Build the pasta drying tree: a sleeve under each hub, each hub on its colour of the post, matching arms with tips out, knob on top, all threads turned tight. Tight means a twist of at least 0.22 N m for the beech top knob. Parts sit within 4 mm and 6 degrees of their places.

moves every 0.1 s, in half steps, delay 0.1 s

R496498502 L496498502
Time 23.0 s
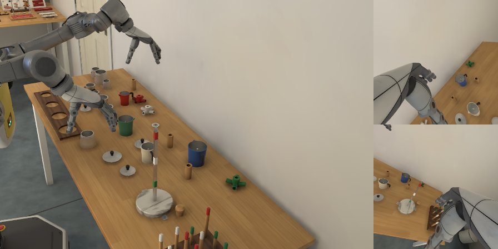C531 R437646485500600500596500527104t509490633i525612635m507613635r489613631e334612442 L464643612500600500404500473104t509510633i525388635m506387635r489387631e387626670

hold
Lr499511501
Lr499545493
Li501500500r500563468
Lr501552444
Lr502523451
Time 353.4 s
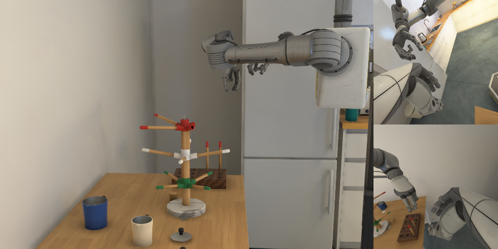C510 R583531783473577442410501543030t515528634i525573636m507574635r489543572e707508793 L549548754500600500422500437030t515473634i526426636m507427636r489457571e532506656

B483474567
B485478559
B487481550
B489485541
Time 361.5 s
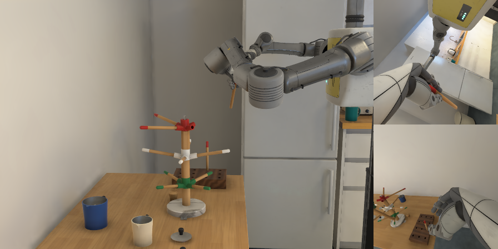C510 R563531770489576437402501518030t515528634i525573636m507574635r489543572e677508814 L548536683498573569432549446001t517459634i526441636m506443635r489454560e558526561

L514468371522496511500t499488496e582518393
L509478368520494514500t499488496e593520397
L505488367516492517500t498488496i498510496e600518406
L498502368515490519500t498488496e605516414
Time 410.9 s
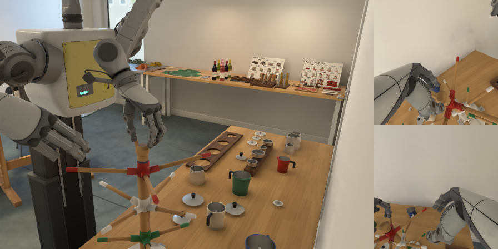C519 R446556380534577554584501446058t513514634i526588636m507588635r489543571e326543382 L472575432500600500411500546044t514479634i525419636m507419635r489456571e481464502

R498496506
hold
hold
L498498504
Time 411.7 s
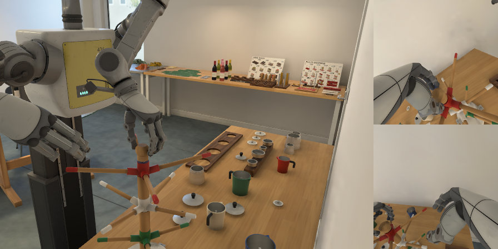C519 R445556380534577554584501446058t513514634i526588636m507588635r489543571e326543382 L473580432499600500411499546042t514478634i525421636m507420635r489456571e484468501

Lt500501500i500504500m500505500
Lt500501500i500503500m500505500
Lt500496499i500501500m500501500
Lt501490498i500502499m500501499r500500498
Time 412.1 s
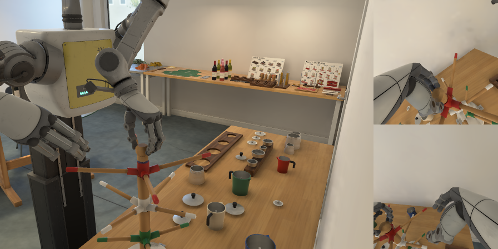C519 R445556380534577554584501446058t513514634i526588636m507588635r489543571e326543382 L472579432499600500411500546035t514477634i525426635m507426635r489456571e484468501

Lt501485497i499505499m500503498r500500497
Lt501486497m500504498r500500497e520518499
Lt501486498i499507499m500505499r500500497e556548504
Lt501486497r500500497e580574507
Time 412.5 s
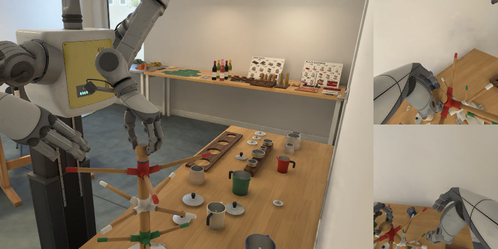C519 R445556380534577554584501446058t513514634i526588636m507588635r489543571e326543382 L472580432500600500411500546032t514475634i525426635m507427634r489456568e485469501

Lt501487497i499508498m499506498r500500497e584590510
Lt501486497r500500497e576598509
Lt501486497r500499497e568604509
Lt501485497m500504499r500499497e558610506
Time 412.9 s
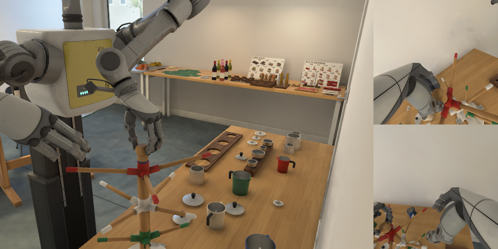C519 R446556380534577554584501446058t513514634i526588636m507588635r489543571e326543382 L472580432499600500411499546031t514475634i525428635m506428634r489456565e501485504

Lt501485497e550616505
Lt500485497r500499498e540620505
Lt500485497e526618502
L500498502500502498500t500485497r500499499e520612503
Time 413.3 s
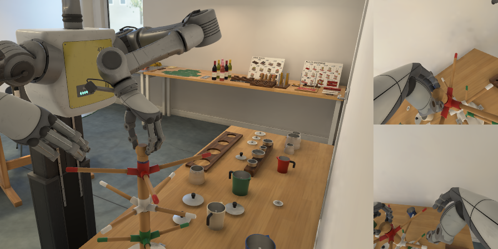C519 R445556380534577554584501446058t513514634i526588636m507588635r489543571e325543382 L472579432499600500411499546031t514475634i525427635m506428634r489455562e512508506

L500500502498520498500t500485497r500499499e519566515
L500502502498544500500t500485497
L500502504500572500500t500485497
L500502504500596500500t500485497e547492575
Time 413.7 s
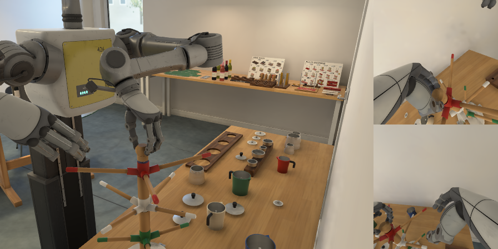C519 R445556380534577554584501446058t513514634i526588636m507588635r489543571e325543382 L472580432500600500419500558031t514475634i525428635m506428634r489454560e516523509

L500502502500608500500t500485497
L498500504498612502500t500485497
L498502504498612502500t500485496e528480564
L498502504498612502500t499486497
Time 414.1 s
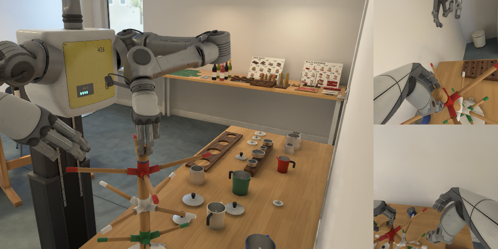C519 R445556380534577554584501446058t513514634i526588636m507588635r489543571e326543382 L472580432500600501476499597031t514475634i525427635m506428634r489454560e525521524

L498502504500604502500t499486497
L498500504500592502500t499487497
L500500502498586502500t499487497e491488483
L500500502500588502500t499487497e496556474
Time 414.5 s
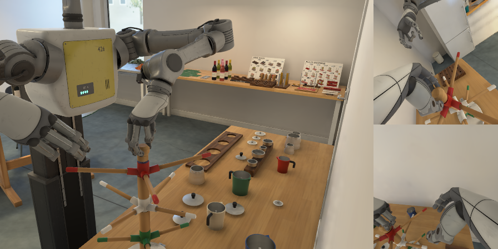C519 R445556380534577554584501446058t513514634i526588636m507588635r489543571e325543382 L472580432501600501547499588031t515474634i525426635m506427635r489454560e526511529

L500500504500594502500t499487497
L498500504500602502500t498487497
L498500504500608502500t498488497i499509498
L496500506502610500500t498488498
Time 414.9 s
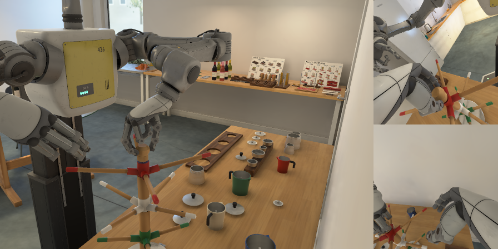C519 R446556380534577554584501446058t513514634i526588636m507588635r489543571e325543382 L472580432501600499591500541031t515473634i525426635m506427635r489454560e524523522

L496500506502612500500t498488498e437508399
L498500506502612498500t498488497e427486399
L498500506500612498500t498488497e422476404
L498500506500612498500t498488497e418448416
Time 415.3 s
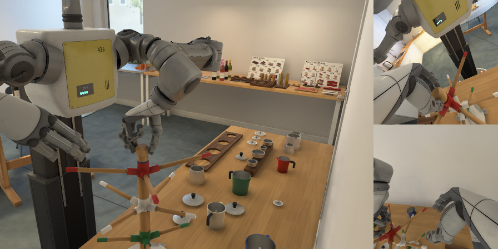C519 R445556379534577554584501446058t513514634i526588636m507588635r489543571e325543382 L472580432499600499594500465031t515474634i525426635m506427635r489454560e513526504

L500500506500610498500t498487497e413420422
L500500506500610496500t498487497m501504499e410410432
L502500506500610496500t497487497e423434449
L502500506500596498500t497487497i499507498e442456464
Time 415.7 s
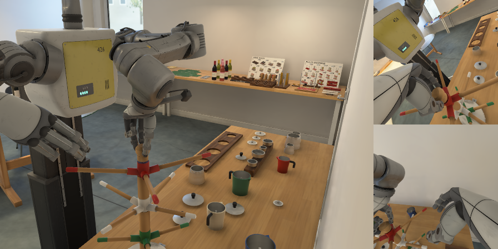C519 R445556380534577554584501446058t513514634i526588636m507588635r489543571e325543382 L472580432499600499541500409031t515474634i525427635m506427635r489454560e498513490

L502500504500574498500t497486497e457464479
L502500504500544498500t497486497
Lt497486497
Lt497486497
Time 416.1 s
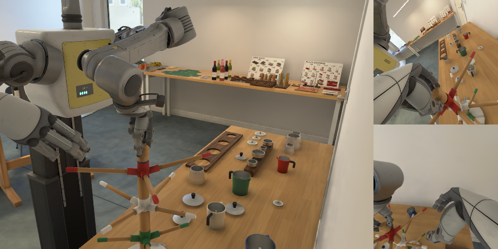C519 R445556380534577554584501446058t513514634i526588636m507588635r489543571e326543382 L472580432499600500488500401031t514475634i525427635m507427635r489454560e490504486

Lt497486497
Lt498488498i500505499
L500498504500480500500t499495499i500502499m500502499
L500496504500454500500t500501500i500499500m500499500e498504498
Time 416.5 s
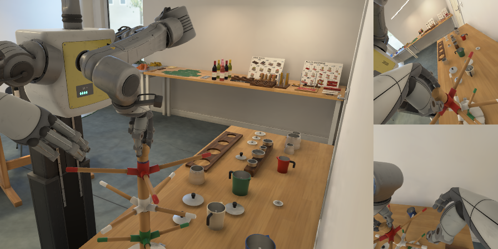C519 R445556380534577554584501446058t513514634i526588636m507588635r489543571e326543382 L472580432499600500487500401032t514475634i526428635m507427635r489454560e490504486

L500498504500422500500
L498498504500398498500m500499500e521502515
L498498504500386500500t500501500i500499500m500499500
L498496504500384500500t500502500i500497500m500498500
